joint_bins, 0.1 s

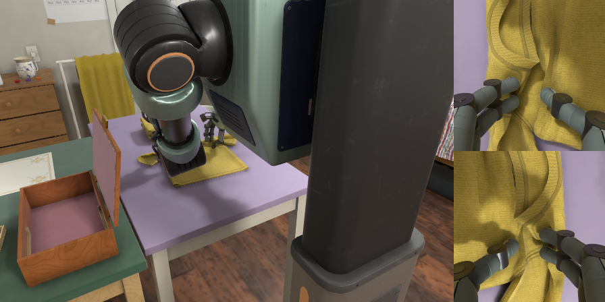R joints 33 -12 62 0 -75 2, 659 -90 25, 33 20 -92, 94 0 34, 22, tips 0 -21 146, 12 19 147, -12 19 147. L joints 30 -13 66 2 -76 2, 644 71 24, 32 -25 -91, -94 0 -33, 23, tips 0 21 145, 12 -19 146, -12 -19 147. Torso joints 721. Base. Camera -369 362 563, 79 -40 -46, -46 -89 -3

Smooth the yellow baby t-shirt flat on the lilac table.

133 129 121 129 126 129 61 128 127 128 128 128 128 128 128 128 134 129 120 128 126 130 68 128 129 128 128 128 128 128 128 128 128 128 128 128
